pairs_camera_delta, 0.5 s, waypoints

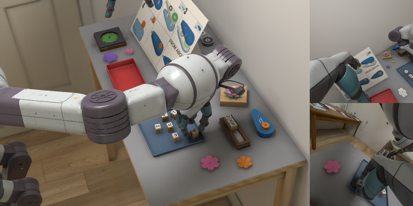R 127 87 1672, 6 72 70, -91 33 -26, 15, tips 21 33 153, 23 83 155, 9 55 93. L -84 -313 1685, 6 72 70, -92 31 -23, 119, tips 21 14 152, 30 -130 154, 6 -130 154. Camera 2117, -6 -72 -70

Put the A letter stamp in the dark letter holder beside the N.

R: position x=+0 y=+0 z=+0 grip=-9 thumb thumb_x=+0 thumb_y=+5 thumb_z=+0 index index_x=+1 index_y=-7 index_z=+0 middle middle_x=+0 middle_y=+0 middle_z=+0 | L: position x=+0 y=+0 z=+0
